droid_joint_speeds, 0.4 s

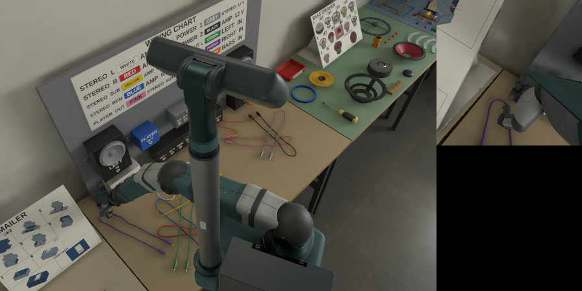R joints -84 85 57 -2 24, 107 714 19, -23 10 -97, 42 91 -1, 11, tips 18 29 106, 17 65 108, 7 44 74. Torso joints 803. Base. Camera -412 12 1326, 60 23 -77, 36 -93 0

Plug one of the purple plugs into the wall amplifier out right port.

[0.00, 0.24, -0.36, 0.11, 0.00, 0.91, 0.000, 0.005, 0.000, 0.001, -0.008, 0.000, 0.000, 0.000, 0.000, 0.000, 0.000, 0.000, 0.000]
